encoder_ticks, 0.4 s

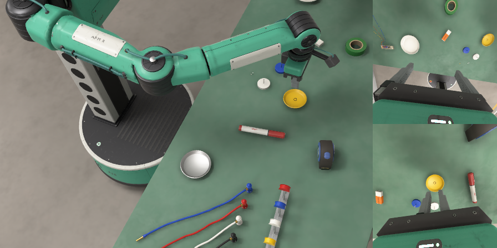R joints 84 6 -83 49 -100 91 -137, 760 -34 103, 1 0 -100, 0 -100 0, 20. L joints 82 39 -59 88 82 -116 46, 643 259 263, 0 0 -100, 0 -100 0, 110. Torso joints 640. Camera 948 -780 1149, -34 40 -85, 88 44 -15
3003,2117,1108,2610,915,3079,490,20,2985,2487,1375,3051,2985,733,2575,110,640

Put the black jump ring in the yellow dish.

3006,2116,1109,2609,917,3083,490,20,2985,2487,1375,3051,2985,733,2575,110,640
